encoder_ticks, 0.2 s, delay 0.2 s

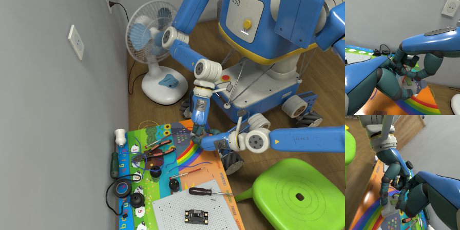R joints 36 11 -69 109 5 -75 38, 394 166 282, 18 1 -98, 66 74 12, 0, tips 18 40 107, 19 51 108, 6 45 63. L joints -6 69 -43 120 -1 -2 112, 387 167 263, 3 -82 -57, -100 -4 0, 26, tips 14 -18 124, 15 -73 125, 6 -45 63. Torso joints 179. Base. Camera 609 566 950, -20 -60 -77, -90 43 -11
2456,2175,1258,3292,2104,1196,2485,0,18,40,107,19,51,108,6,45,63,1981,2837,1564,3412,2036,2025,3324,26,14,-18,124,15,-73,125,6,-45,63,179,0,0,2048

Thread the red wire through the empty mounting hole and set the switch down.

2460,2166,1230,3288,2051,1179,2487,0,18,45,104,20,46,105,6,45,63,1981,2838,1564,3412,2036,2025,3324,11,17,-32,122,16,-59,123,6,-45,63,179,0,0,2048
